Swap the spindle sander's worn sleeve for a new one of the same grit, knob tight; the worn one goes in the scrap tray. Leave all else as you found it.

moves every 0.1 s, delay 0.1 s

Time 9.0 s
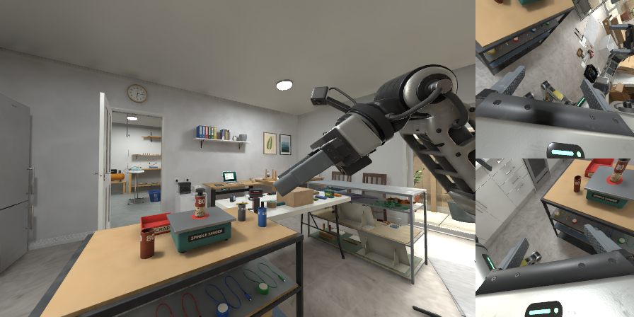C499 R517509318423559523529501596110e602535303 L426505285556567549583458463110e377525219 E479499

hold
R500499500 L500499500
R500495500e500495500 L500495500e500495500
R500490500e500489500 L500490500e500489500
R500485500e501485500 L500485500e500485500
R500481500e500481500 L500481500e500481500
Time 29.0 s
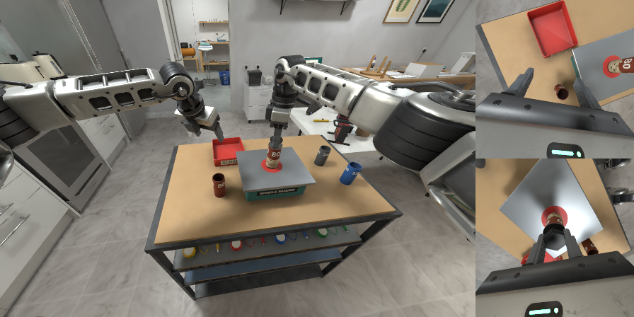C540 R531575360500600500469500405035e560526294 L475572365518590540591500459079e405526304 E511540

R500500500500458500500
R500500500500449500500
R500500500500447500500
R500500500500447500500
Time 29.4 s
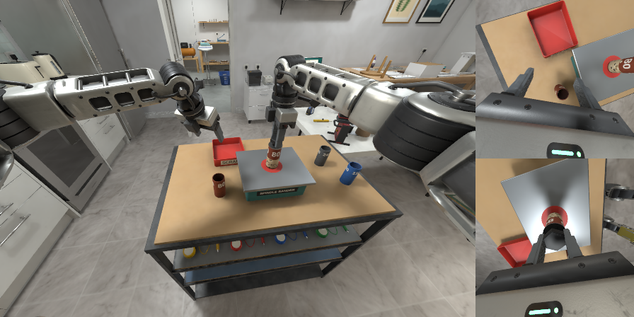C540 R531575360500600500531500405035e559526294 L475572365518590540591500459079e405526304 E511540

R500500500500447500500
R500500500500447500500
R500500500500448500500
R500500500500448500500
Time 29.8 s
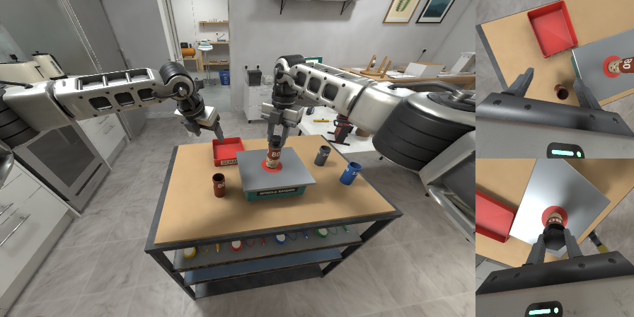C540 R531575360500600500590500456035e559526294 L475572365518590540591500459079e405526304 E511540

R501500500500447500500
R501500500500447500500
R501500500500447500500
R501500500500447500500
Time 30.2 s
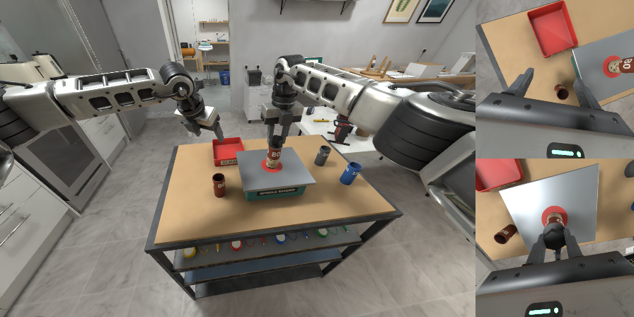C540 R531575360500600500594500534035e560526294 L475572365518590540591500459079e405526304 E511540

R501500500500447500500
R501500500500447500500
R501500500500447500500
R501500500500448500500
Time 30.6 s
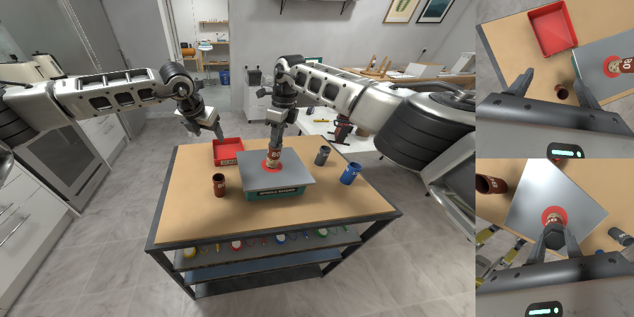C540 R531575360500600501540499592035e560526294 L475572365518590540591500459079e405526304 E511540

R501500500499448500500
R501500500499447500500
R501500500500447500500
R501500500500447500500
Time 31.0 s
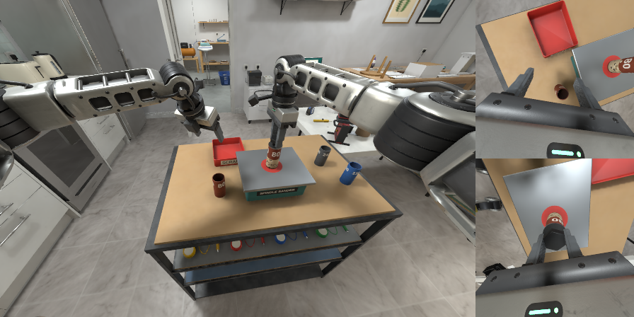C540 R531575360500600500462500592035e560526294 L475572365518590540591500459079e405526304 E511540

R501500500500447500500
R501500500500447500500
R501500501500447500500
R501500501500448500500
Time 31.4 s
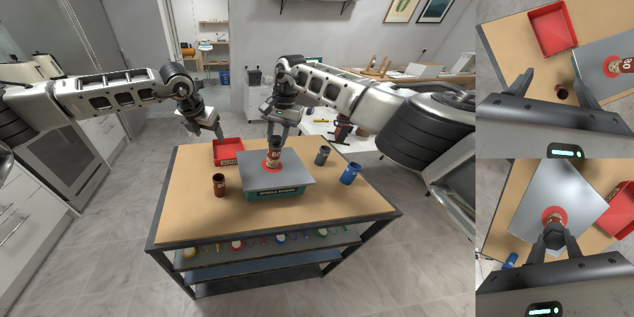C540 R531575360500600500407500536035e560526294 L475572365518590540591500459079e405526304 E511540

R501500501500451500500
R501500501500469500500
hold
hold
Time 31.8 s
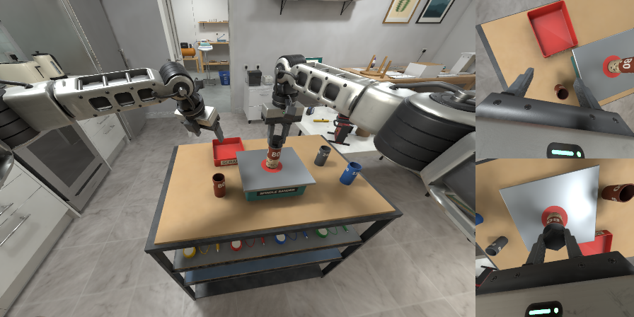C540 R531575360500600500402499480035e560526294 L475572365518590540591500459079e405526304 E511540

hold
R501500501500500500513
hold
hold
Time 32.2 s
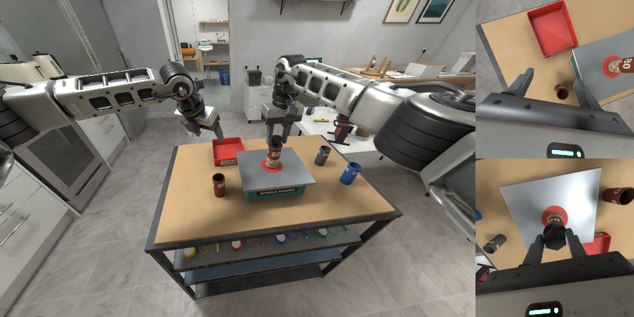C540 R531575360500600500402500479048e560526294 L475572365518590540591500459079e405526304 E511540

hold
R499499499500512500500
R499500500500534500500
R500500500500548500500
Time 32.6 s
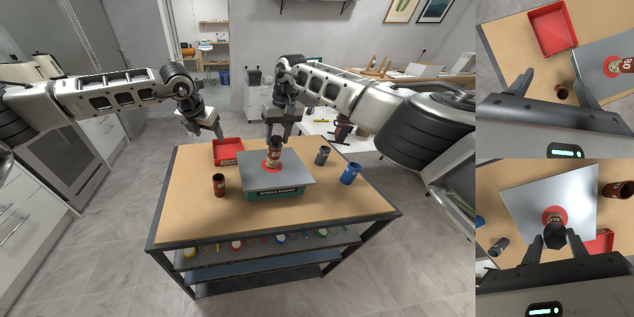C540 R531575360500600500400500503048e560526294 L475572365518590540591500459079e405526304 E511540

R500500500500552500500
R500500500500553500500
R500500500500553500500
R500500500500553500500
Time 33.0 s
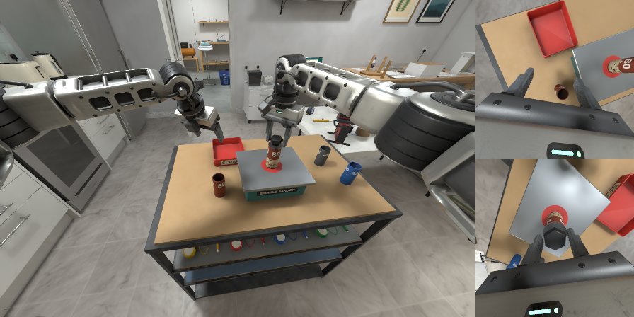C540 R531575360500600500433500574048e560526294 L475572365518590540591500459079e405526304 E511540

R500500500500553500500
R500500500500552500500
R500500500500552500500
R500500500500553500500
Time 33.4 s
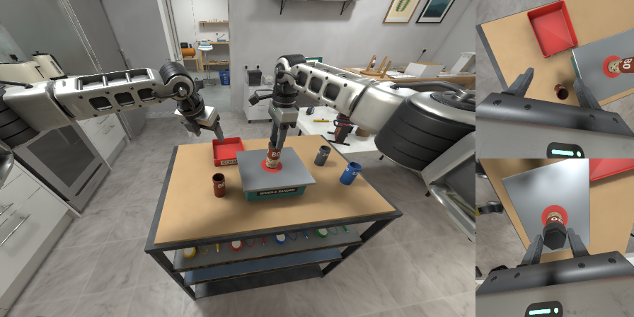C540 R531575360500600500517500599048e560526294 L475572365518590540591500459079e405526304 E511540

R500500500500553500500
R500500500500553500500
R500500500500553500500
R500500500500553500500
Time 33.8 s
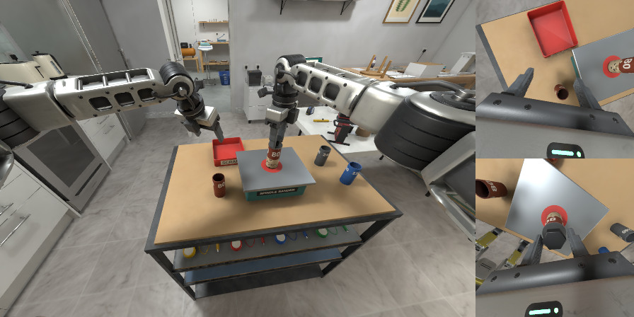C540 R531575360500600500577500564048e560525294 L475572365518590540591500459079e405526304 E511540

R500500500500552500500
R500500500500552500500
R499500500500553500500
R499500500500553500500
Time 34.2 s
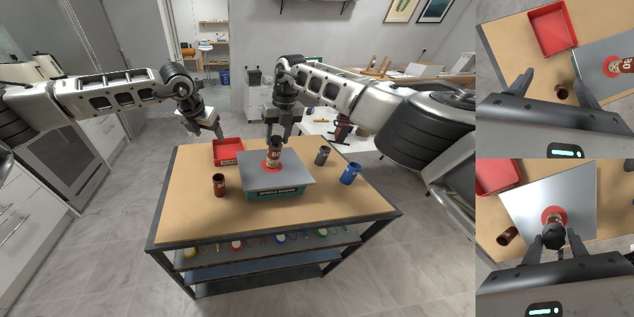C540 R531575360500600500599500489048e560525294 L475572365518590540591500459079e405526304 E511540

R500500500500553500500
R500500500500553500500
R500500500500552500500
R500500500500552500500
